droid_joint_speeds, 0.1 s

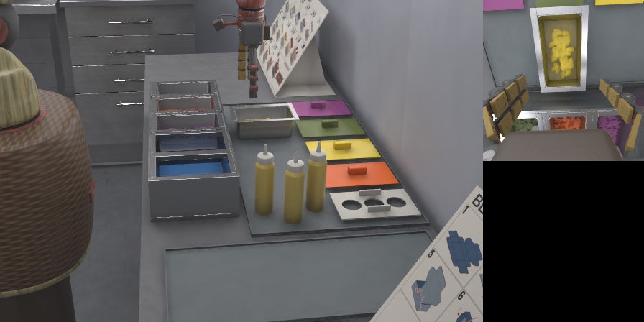R joints -30 26 32 78 0 44 28, 578 319 143, 0 0 -100, 4 -100 0, 118. Torso joints 355. Base. Camera 424 -1225 749, 8 88 -47, 100 -8 1

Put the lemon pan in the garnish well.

[0.04, 0.21, -0.02, -0.18, 0.00, -0.02, -0.04, 0.11, 0.000, 0.000, 0.000, 0.00]
